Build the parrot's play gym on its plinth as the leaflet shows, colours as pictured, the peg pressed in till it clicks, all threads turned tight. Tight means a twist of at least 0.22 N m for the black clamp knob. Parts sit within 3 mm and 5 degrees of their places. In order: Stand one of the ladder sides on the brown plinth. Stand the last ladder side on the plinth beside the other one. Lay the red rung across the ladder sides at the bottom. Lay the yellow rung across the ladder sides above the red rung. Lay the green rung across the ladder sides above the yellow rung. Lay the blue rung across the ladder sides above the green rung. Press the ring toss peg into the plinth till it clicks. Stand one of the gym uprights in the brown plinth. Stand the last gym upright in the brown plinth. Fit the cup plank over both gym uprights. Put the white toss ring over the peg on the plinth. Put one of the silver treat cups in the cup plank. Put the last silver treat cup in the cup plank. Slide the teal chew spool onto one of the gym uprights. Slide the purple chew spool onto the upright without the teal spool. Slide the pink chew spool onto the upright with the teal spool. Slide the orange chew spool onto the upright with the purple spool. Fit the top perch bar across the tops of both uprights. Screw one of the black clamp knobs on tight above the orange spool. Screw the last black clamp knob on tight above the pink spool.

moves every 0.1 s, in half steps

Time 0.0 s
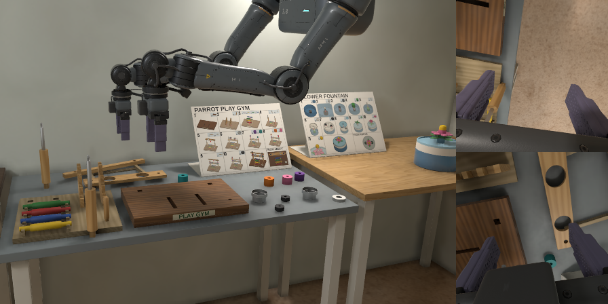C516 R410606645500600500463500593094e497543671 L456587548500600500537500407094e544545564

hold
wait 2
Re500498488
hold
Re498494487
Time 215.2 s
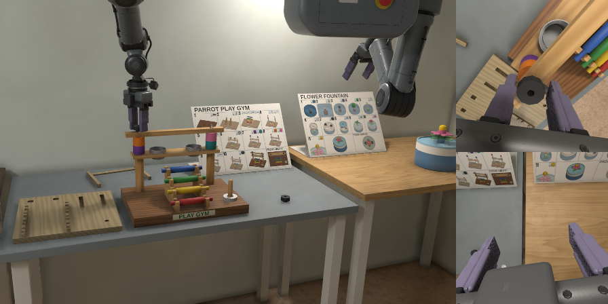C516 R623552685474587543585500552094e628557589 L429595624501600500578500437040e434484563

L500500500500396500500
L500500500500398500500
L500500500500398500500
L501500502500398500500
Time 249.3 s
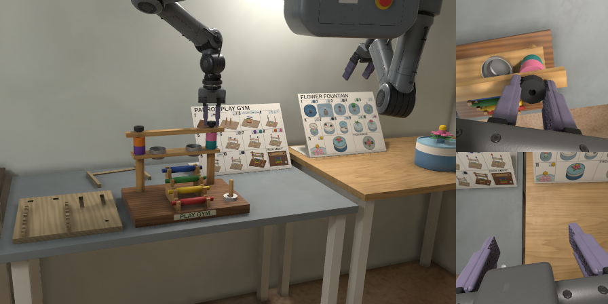C516 R623552685474587543585500552094e628557589 L489594648500600500600500494030e443486605

L501500502503602501500
L501500502503604501500e504486509
L501500502502602499500
L501500502502602499500
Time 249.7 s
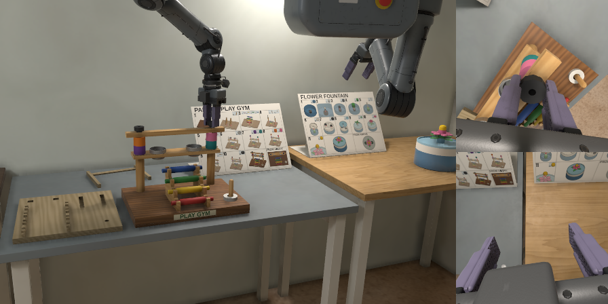C516 R623552685474587543585500552094e628557589 L489595648501600500566500425030e444484607

L501500502502602499500
L501500502500602500500e503482512
L501500502500602500500
L500500500500602500500
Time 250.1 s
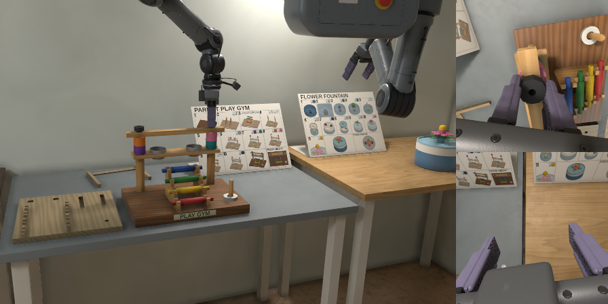C516 R623552685474587543585500552094e628557589 L489595648501600500504500400030e445481609

L502500499500594500500
L500500500500558500500
L500500500500520500500
hold
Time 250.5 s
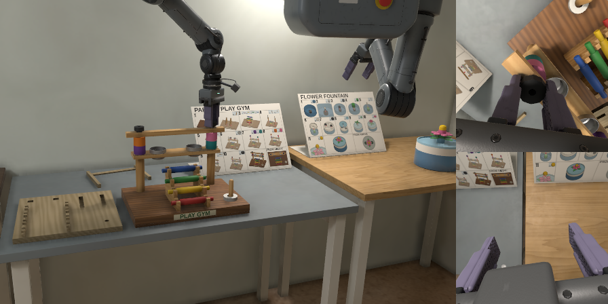C516 R623552685474587543585500552094e628557589 L489595648501600499451500413030e445479610

hold
L500500500500500500510
hold
hold
hold
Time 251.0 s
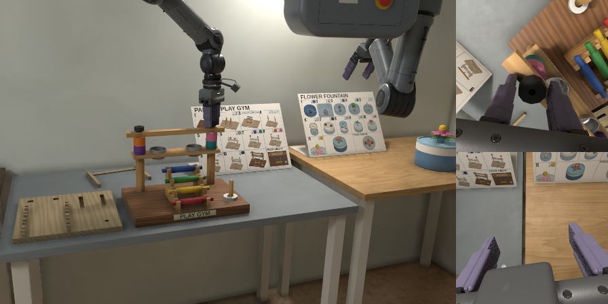C516 R623552685474587543585500552094e628557589 L489595648501600500451500413040e445479610

hold
hold
L500500500500476500500
L500500500500436500500
L500500500500408500500e497510492
